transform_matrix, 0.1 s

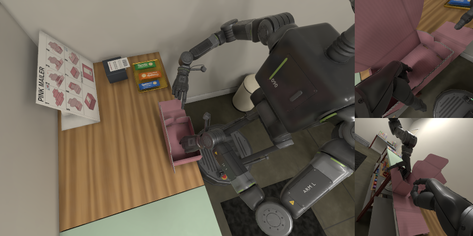R 361 -217 868, 24 47 -85, 37 77 53, 0, tips 33 78 94, 29 111 121, 6 41 64, -10 37 59, -22 37 54. L 372 3 826, -26 -11 -96, -94 27 22, 70, tips 15 12 123, 14 -102 125, 7 -44 74, -10 -40 66, -22 -39 60. Base. Camera 561 226 1665, -17 -40 -90, -96 29 6
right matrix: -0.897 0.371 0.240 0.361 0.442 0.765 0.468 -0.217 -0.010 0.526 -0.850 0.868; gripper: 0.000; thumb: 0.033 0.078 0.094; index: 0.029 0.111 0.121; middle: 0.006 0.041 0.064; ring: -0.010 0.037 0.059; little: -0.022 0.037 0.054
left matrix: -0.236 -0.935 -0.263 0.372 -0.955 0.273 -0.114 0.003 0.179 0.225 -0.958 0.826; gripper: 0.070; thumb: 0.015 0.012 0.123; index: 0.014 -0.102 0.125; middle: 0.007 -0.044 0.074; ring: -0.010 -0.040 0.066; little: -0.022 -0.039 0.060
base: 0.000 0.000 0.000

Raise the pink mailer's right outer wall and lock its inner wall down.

right matrix: -0.826 0.459 0.327 0.334 0.563 0.681 0.469 -0.239 -0.007 0.571 -0.821 0.863; thumb: 0.033 0.078 0.095; index: 0.029 0.110 0.121; ring: -0.010 0.037 0.058
left matrix: -0.216 -0.919 -0.330 0.362 -0.962 0.258 -0.089 0.008 0.167 0.298 -0.940 0.811; gripper: 0.055; thumb: 0.015 0.011 0.123; index: 0.013 -0.081 0.129; little: -0.021 -0.039 0.060
